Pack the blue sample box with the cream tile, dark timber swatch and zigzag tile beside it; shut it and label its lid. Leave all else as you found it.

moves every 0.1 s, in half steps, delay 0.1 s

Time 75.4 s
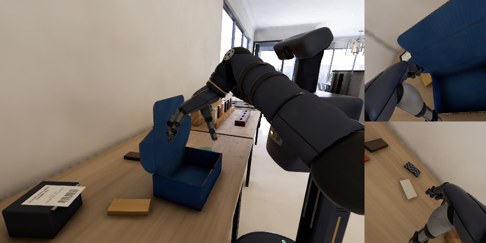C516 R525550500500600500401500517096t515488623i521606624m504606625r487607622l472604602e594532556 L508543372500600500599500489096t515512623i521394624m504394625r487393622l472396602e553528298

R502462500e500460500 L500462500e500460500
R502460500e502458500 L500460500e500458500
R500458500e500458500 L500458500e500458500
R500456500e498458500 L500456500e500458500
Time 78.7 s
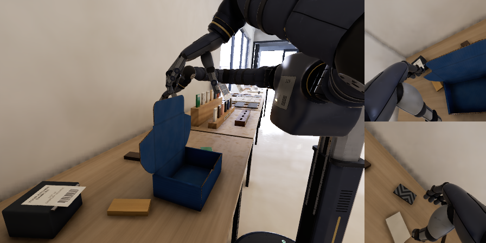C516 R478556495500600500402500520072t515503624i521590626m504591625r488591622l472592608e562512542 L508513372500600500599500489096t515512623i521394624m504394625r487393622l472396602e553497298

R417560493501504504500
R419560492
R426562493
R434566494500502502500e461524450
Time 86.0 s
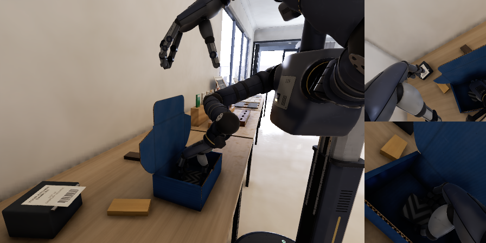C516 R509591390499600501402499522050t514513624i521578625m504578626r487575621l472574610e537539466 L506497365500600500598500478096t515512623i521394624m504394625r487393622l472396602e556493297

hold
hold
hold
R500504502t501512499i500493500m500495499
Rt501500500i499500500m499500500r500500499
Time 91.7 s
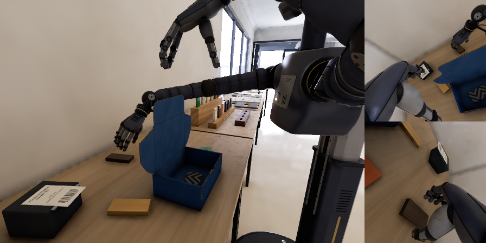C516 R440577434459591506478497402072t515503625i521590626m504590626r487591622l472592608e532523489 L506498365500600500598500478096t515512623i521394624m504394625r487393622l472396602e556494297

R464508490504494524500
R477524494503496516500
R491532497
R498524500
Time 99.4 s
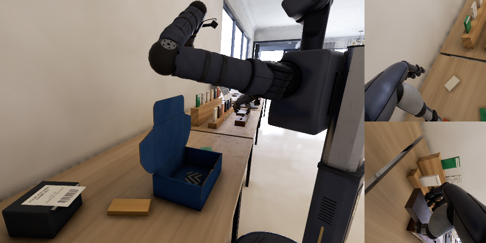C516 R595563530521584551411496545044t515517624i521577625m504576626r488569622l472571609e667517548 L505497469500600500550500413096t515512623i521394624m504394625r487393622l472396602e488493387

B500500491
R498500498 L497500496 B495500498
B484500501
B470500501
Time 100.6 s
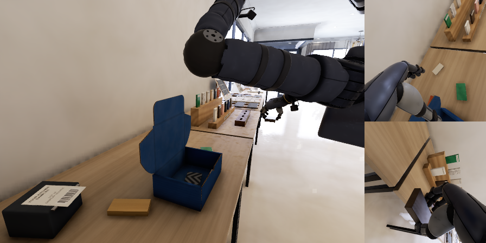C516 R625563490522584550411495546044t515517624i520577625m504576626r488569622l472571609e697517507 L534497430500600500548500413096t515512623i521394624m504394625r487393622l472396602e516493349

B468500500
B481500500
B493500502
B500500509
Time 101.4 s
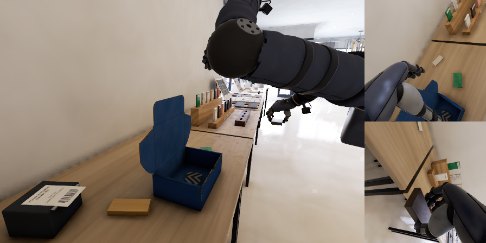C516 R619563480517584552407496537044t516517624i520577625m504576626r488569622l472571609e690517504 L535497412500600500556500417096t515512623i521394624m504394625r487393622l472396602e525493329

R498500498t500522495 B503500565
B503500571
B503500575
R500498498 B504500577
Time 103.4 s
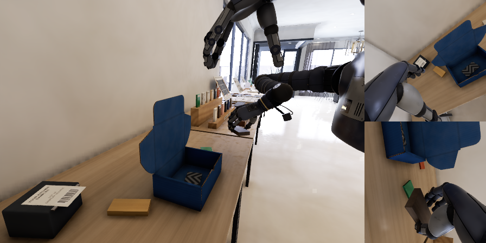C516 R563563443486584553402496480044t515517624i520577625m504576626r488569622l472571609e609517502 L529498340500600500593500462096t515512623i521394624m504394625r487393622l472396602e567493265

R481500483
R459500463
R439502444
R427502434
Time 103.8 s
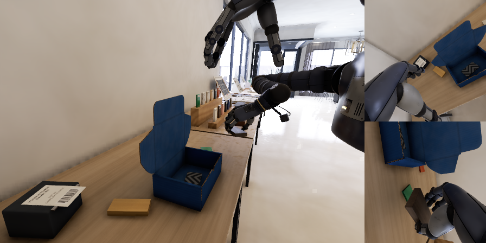C516 R555564436486584553402496480044t515517624i520577625m504576626r488569622l472571609e600518495 L529497340500600500593500462096t515512623i521394624m504394625r487393622l472396602e567493265

R422502429e428502430
R422502429e434496429
R422502431
R422502431
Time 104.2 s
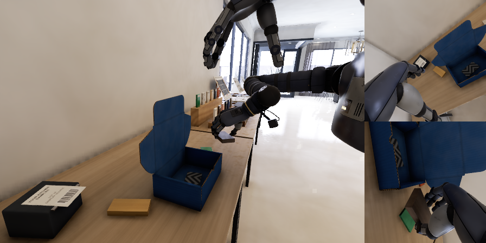C516 R538564421486584553402496481044t515517624i520577625m504576626r488569622l472571609e585519479 L529498340500600500593500462096t515512623i521394624m504394625r487393622l472396602e567494265

R422502429
R420502429
R420502429e463494419
R422502431
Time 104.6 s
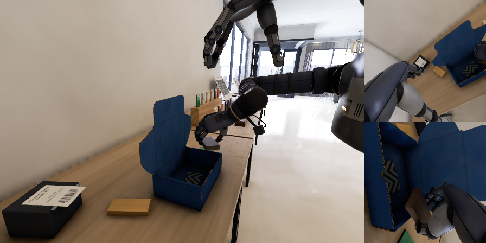C516 R521565406487584553402497481044t515517624i520577625m504576626r488569622l472571609e576519462 L529497340500600500593500462096t515512623i521394624m504394625r487393622l472396602e567494265

R425502432500496502500
R430504437
R447510455
R469516473
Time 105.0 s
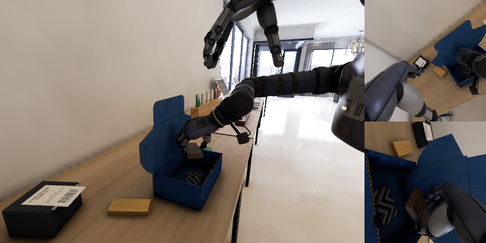C516 R507566393486584553402497480044t515517624i520577625m504576626r488569622l472571609e572520445 L529498340500600500593500462096t515512623i521394624m504394625r487393622l472396602e567493265

R486512490
hold
R500500502498500500500
hold
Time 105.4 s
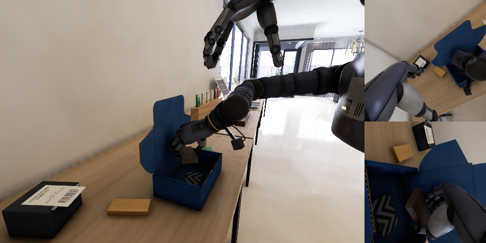C516 R505568391486584553402496479044t515517624i520577625m504576626r488569622l472571609e572521443 L529497340500600500593500462096t515512623i521394624m504394625r487393622l472396602e567493265

R500504502
R500528502
R502554500
R502576498e510558490
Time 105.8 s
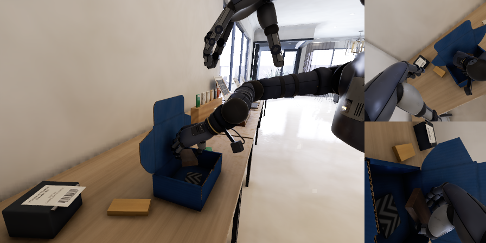C516 R505574391486584553402496479044t515517624i520577625m504576626r488569622l472571609e572524443 L529497340500600500593500462096t515512623i521394624m504394625r487393622l472396602e567494265

R502582500e516572489
R502572500e519564491
R500548500e513540492
R502524500
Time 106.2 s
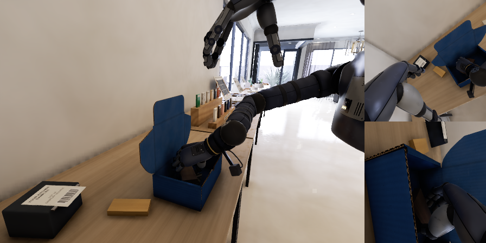C516 R505589391486584553402496480044t515517624i520577625m504576626r488569622l472571609e575536441 L529497340500600500593500462096t515512623i521394624m504394625r487393622l472396602e567493265

R502508500
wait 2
R500502500t501511498i500495499m500493498
R500504500t501500500i500501500m500499500
R500502500t500499500i500502500m500502500r500502500l500502500
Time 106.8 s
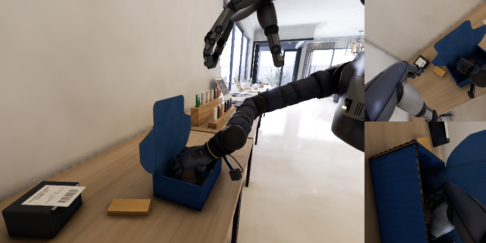C516 R505590391486584553402496479045t514517624i520577625m504576626r488569622l472571609e576537441 L529497340500600500593500462096t515512623i521394624m504394625r487393622l472396602e567493265

R500496500t500498500i500503500m500503500r500503500l500503500
R500474502t500497500i500504500m500504500r500505500l500505500
R500444502t500492500i500507500m500507500r500512500l500512500
R502418502t501488500i500511500m500512499r500515501l500518499
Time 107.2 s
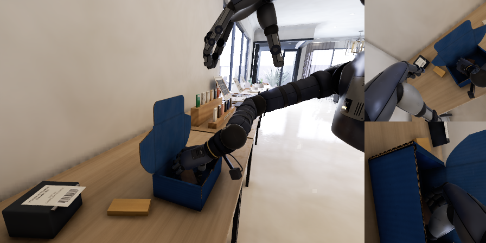C516 R505586391485584552402496479052t514514624i520581625m504580626r487573622l472575609e575535442 L529498340500600500593500462096t515512623i521394624m504394625r487393622l472396602e567493265

R507408507500502500500i500508500m500509499r500515500
R525420528496510501500t501495500r500510500e497466537
R546440551490516502500r500505499e505476562
R559464571488520502500i501500500l501500500
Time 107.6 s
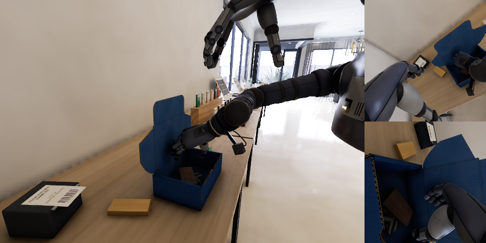C516 R509569395487585551401495484072t515503624i520590625m504590625r487590622l472592608e574528450 L529498340500600500593500462096t515512623i521394624m504394625r487393622l472396602e567493265

R567482579486522502500
R568490583486524502500
R564492584486524502500
R555496590486526502500e545514579
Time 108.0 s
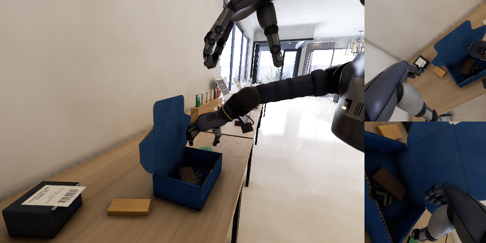C516 R523564411492590544400491500072t515503624i521590625m504590625r487591621l473592608e582531468 L529497340500600500593500462096t515512623i521394624m504394625r487393622l472396602e567493265

R542500598486526502500e551508580
R525504605484526503500e557508577
R511510606484526501500e560508573
R494514605486524501500e556506561
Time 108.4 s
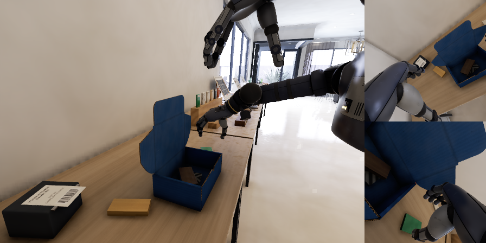C516 R531565432497594534402490519072t515503624i521590625m504590625r487591621l473592608e593533484 L529497340500600500593500462096t515512623i521394624m504394625r487393622l472396602e567493265

R482516603488522502500e552504552
R474518602489522504500e549502544
R467518601487522504500e541498535
R461516598487520504500
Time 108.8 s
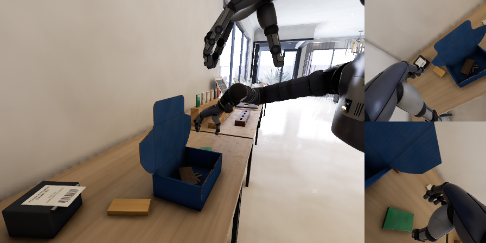C516 R527568454500597525407491536072t515503624i521590625m504590625r487591621l473592608e604533494 L529497340500600500593500462096t515512623i521394624m504394625r487393622l472396602e567493265

R454514594489520504500
R445514587488520502500
R436514583489520504500
R428510576489520504500
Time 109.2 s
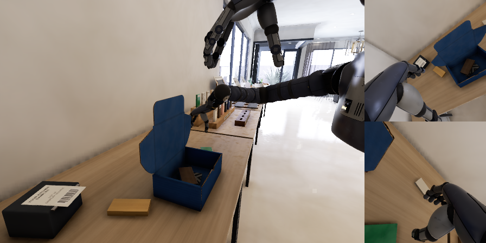C516 R516572473502599515414494551072t515503624i521590625m504590625r487591621l473592608e605534495 L529497340500600500593500462096t515512623i521394624m504394625r487393622l472396602e567493265

R423508571489520504500
R418508566489520504500
R416508562489520506500e441480452
R420514555491518506500
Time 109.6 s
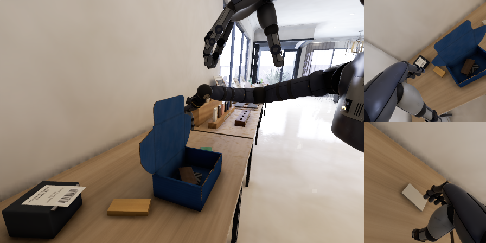C516 R499574488501600506423498564072t515503624i521590625m504590625r487591621l473592608e595531487 L529497340500600500593500462096t515512623i521394624m504394625r487393622l472396602e567493265

R431520547493514505500
R458534526496508503500
R483538509
R496528501
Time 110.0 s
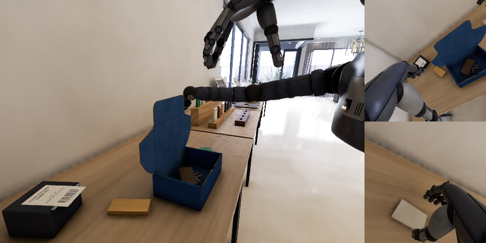C516 R487580496500600500429500570072t515503624i521590625m504590625r487591621l473592608e586530477 L529498340500600500593500462096t515512623i521394624m504394625r487393622l472396602e567493265

hold
hold
hold
R500500498
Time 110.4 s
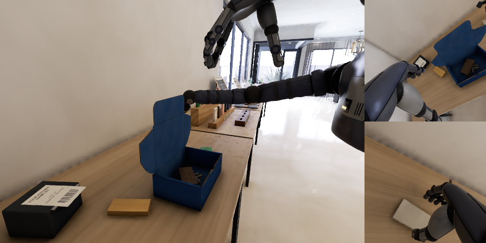C516 R487582496499600501429499570072t515503624i521590625m504590625r487591621l473592608e586531476 L529497340500600500593500462096t515512623i521394624m504394625r487393622l472396602e567493265

hold
hold
R500500498
hold
hold
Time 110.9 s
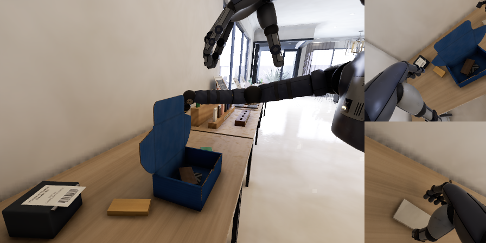C516 R487582496499600501429499570072t515503624i521590625m504590625r487591621l473592608e586531476 L529497340500600500593500462096t515512623i521394624m504394625r487393622l472396602e567493265

hold
R500524500
R500548500
R500556500
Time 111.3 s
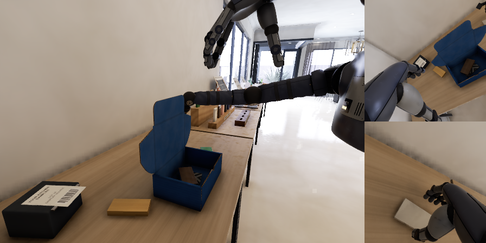C516 R487588496500600501429499570072t515503624i521590625m504590625r487591621l473592608e586533475 L529497340500600500593500462096t515512623i521394624m504394625r487393622l472396602e567493265

R498544502
R500526502
hold
hold
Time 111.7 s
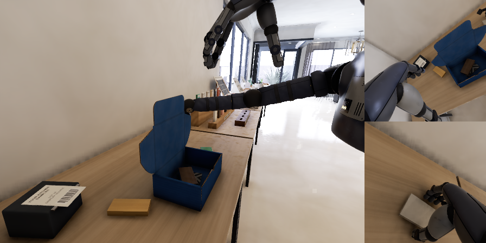C516 R487593496500600501429499570072t515503624i521590625m504590625r487591621l473592608e585534472 L529497340500600500593500462096t515512623i521394624m504394625r487393622l472396602e567493265

hold
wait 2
Rt500509500i500492500m500492500r500491500l500492501
Rt500513500i500488500m500488500r500488500l500488501
Ri500488500m500488500r500488500l500487500
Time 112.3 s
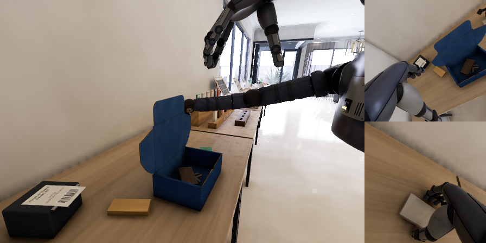C516 R487593496500600501429499570061t515508624i521583625m504584625r487584621l473584609e585534472 L529497340500600500593500462096t515512623i521394624m504394625r487393622l472396602e567493265

Rt500512500i500488500m500488500r500489500l500490500
R498502500t500498500i499500500m500499500r500495500l500495500
Rt500508500i499497500r500499500l500499500
Rt501518498i499494499m500499499r500499500
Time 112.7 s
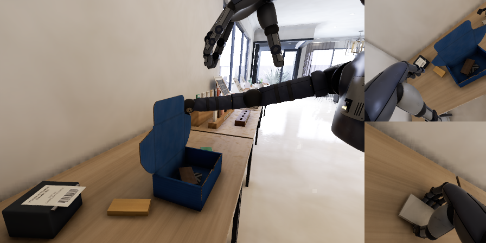C516 R487593496500600501429499570052t515511625i521578626m504579625r487577622l473576609e585534472 L529497340500600500593500462096t515512623i521394624m504394625r487393622l472396602e567493265

Rt501526496i500489498m500495499
R500488500
R500460500t501525495i500486497m500492498r500497499l500497500
R507432493i500485498
R524418477500498500500e530482552
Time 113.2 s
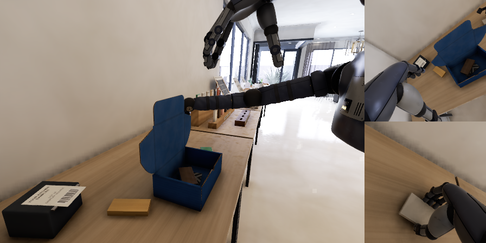C516 R487588496499600501429499570050t516514624i521578625m504579625r487578622l473575609e587533476 L529498340500600500593500462096t515512623i521394624m504394625r487393622l472396602e567493265

R550430461500496500500r501497500e544492565
R569454443500494500500e556506565
R581474433498492498500e559514556
R585480428498492498500e553514545
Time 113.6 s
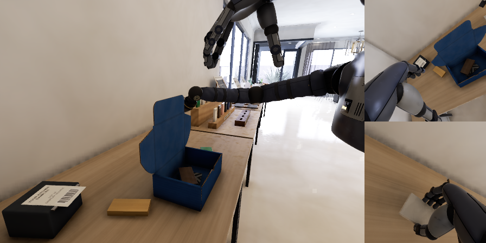C516 R498575486498600501427498568049t516514624i521578626m504579625r488578622l473574609e598533489 L529497340500600500593500462096t515512623i521394624m504394625r487393622l472396602e567493265

R582478426500492498500e543508535
R580480423500492498500e533506525
R572482416500492498500e521506515
R563486409500490498500
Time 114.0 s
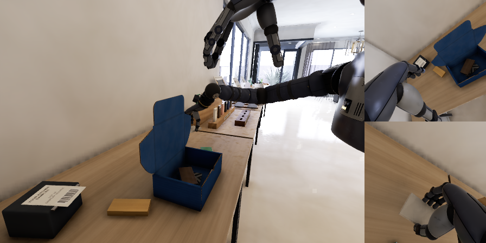C516 R515571471498600501423498564049t516514624i521578626m504578625r488578622l473574609e605535495 L529497340500600500593500462096t515512623i521394624m504394625r487393622l472396602e567493265

R551490401498490498500
R542492397498490498500
R531494391500490498500
R521496389500490498500e453508454
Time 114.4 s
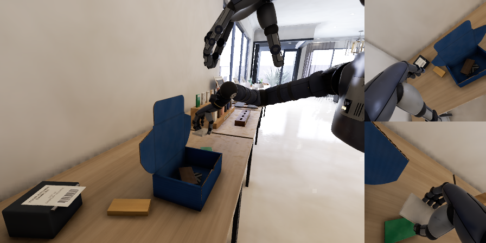C516 R526569450498600501419498558049t516514624i521578626m504579625r488578622l473574609e602538491 L529497340500600500593500462096t515512623i521394624m504394625r487393622l472396602e567494265

R506496389500490498500e447504444
R496494389500488498500e444504435
R484494391500488498500e442502427
R471494394500490500500e443496421
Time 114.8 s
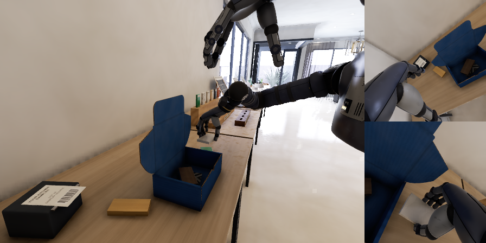C516 R527568426499600501414499551049t516514624i521578626m504578625r488578622l473574609e590539477 L529498340500600500593500462096t515512623i521394624m504394625r487393622l472396602e567494265

R459492398500492500500e446490416
R450494403498492500500e452488415
R443492409498492500500e458486414
R442492413500492500500e462480413
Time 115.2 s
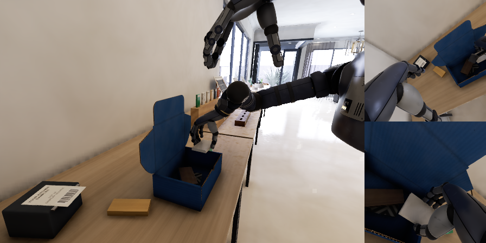C516 R517567405500600500411500546049t516514624i521578626m504579625r488578622l473574609e579536459 L529498340500600500593500462096t515512623i521394624m504394625r487393622l472396602e567493265

R452498427500492502500e473482428
R469508451
R483512475
hold
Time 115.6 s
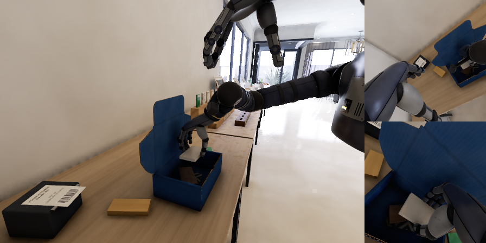C516 R509567391500600501409499542049t516514624i521578626m504579625r488578622l473574609e575534447 L529498340500600500593500462096t515512623i521394624m504394625r487393622l472396602e567493265

hold
hold
R500498500500498500500
Rt500524496m501492499
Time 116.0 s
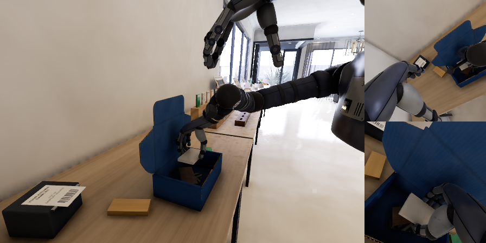C516 R508568390499600500409499542049t516514624i521578626m504579625r488578622l473574609e576534447 L529497340500600500593500462096t515512623i521394624m504394625r487393622l472396602e567493265

hold
R500512502
R500534500
R500556500
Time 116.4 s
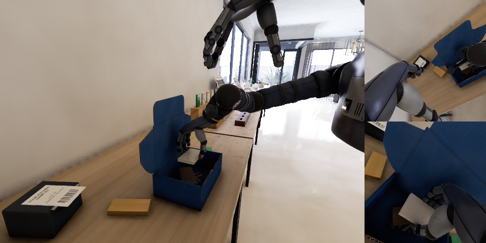C516 R508570390499600500409499541050t515514624i521578626m505578626r488577622l473574609e576536447 L529497340500600500593500462096t515512623i521394624m504394625r487393622l472396602e567493265

R502568500
R502562500
R500548500
R500528500e504508501
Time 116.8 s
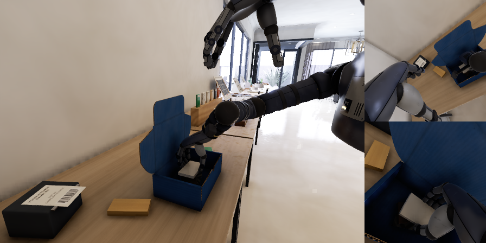C516 R508583390499600500409499541050t515514624i521578626m505578626r488577622l473574609e578542446 L529498340500600500593500462096t515512623i521394624m504394625r487393622l472396602e567493265

R502512502e500500502
hold
hold
R500500500
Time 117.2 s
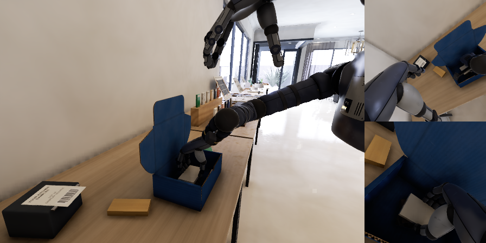C516 R508586390499600501409499541050t515514624i521578626m505578626r488577622l473574609e579542446 L529497340500600500593500462096t515512623i521394624m504394625r487393622l472396602e567493265

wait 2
R500502500t500512498i500493499m500496499r500498500 Lt500492501i500508501m500508500r500508500l500506503
Rt500501500i500499500m500499500r500500501 Lt500489501i500512501m500512500r500512500l500509505
Rt500499500i500502500m500502500r500502500l500502500 Lt500488501i500513501m500512500r500512500
R500496500t500498500i500503500m500503500r500503500l500503500 Lt500488500i500511500m500512500r500512500l501506503
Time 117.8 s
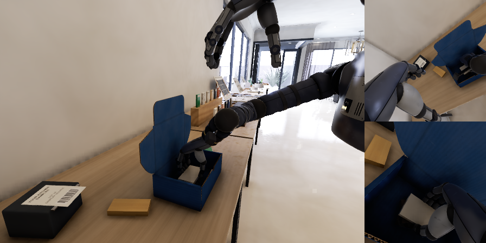C516 R508586390499600501409499541052t515512624i521578626m505578626r488578622l473574609e578542446 L529497340500600500593500462085t515503624i521404625m504403625r488402622l472402606e567493265

R500472500t500497500i500504500m500504500r500504499l500505500 Lt500488500i500512500m500512500r500512500l501508503
R502442502t500494500i500507500m500506500r500507500l500511500 L499500504t500487500i500511500m500512500r500512500l501510502
R507416507498498502500t500496500i500505500 L490506524504500499500t500487500i500511500m500512500r500512500l500511501
R515406516496496503500t500498500e492462532 L478514549508502501500t500489500i500511500m500512500r500512500l500512500
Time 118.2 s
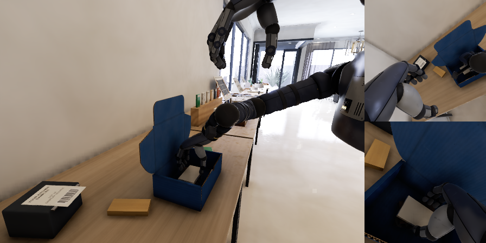C516 R508578390499600500409499541062t515508625i521584626m505584626r488584622l472582609e577538448 L529498341500600500593500462056t515489624i521418626m504417625r488417622l473413609e566493266

R533414537493492505500t500501500m499501500 L466520573511502502500t500499500i500501500m500501500r500506500
R551428558489488506500l500501500 L459522589513502502500t500492499i500505499m500502499r500505500l500507500
R560442575485484509500l500501500 L456524595514502501500t500498500i500503500m500503500
R559450581484482511500l500501500 L458526595516502501500t500497500i500504500
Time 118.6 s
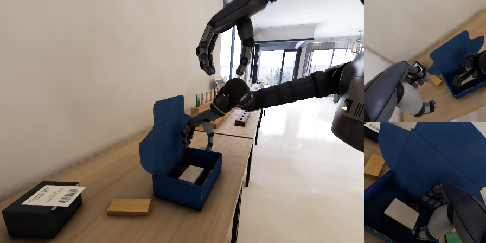C516 R516560399494600494406497535063t515507624i521586626m504586626r488586622l472586609e582536465 L521502357500600509592503461042t515481624i521425625m504423625r488426622l473424609e557495275

R550460588485482509500l500502500e569504614 L458526593516502501500t500499500i500501500m500501500
R542468596485484509500e581500609 L455526591516504501500t501488498i500506499m500502499
R529476605485484509500e592502605 L456526593517502503500t500497500i500502500m500501500
R522484610485484509500e601502596 L456526593515502503500t500492499i500505500m500504500e468514557
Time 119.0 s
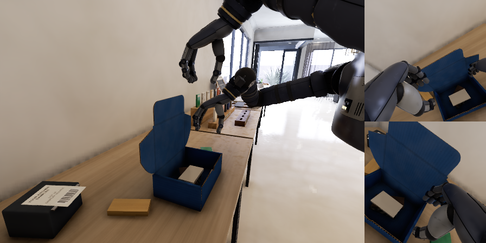C516 R526552418488598482403492524063t515508624i521586626m504586626r488586622l472589609e598536488 L512508377500598520591508459031t516474624i521430625m504427625r488427622l473425609e549498288

R514486611485484509500 L456526593514502501500t499506501i500497501m500500501e472512560
R503484607486482511500 L456526593516502501500i500497500
R471480587484482511500 L457526591517502503500
R443478565482482511500 L458524585515502503500
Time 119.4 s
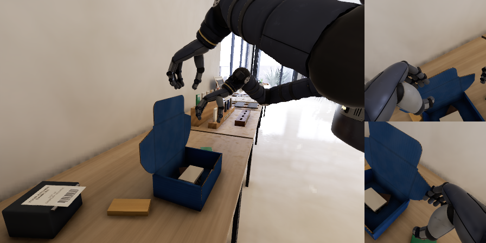C516 R527548441484594470402487512063t515508624i521586626m504586626r488586622l472589609e617535502 L503513398500595530590513459034t515477624i521429625m504428626r488427622l473425609e543501301

R436480540486484511500 L465520565513502502500
R449486521489490508500 L474514545510500500500
R473492507495494505500 L488506523
L499500506502500502500
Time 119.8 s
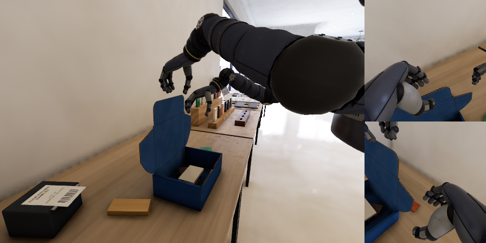C516 R515545448482589459402481504063t515508624i521586626m504586626r488586622l472589609e615535501 L496517411500593538590517459036t515478624i521428625m504428626r488427622l473425609e541504310

hold
hold
R500500500
hold
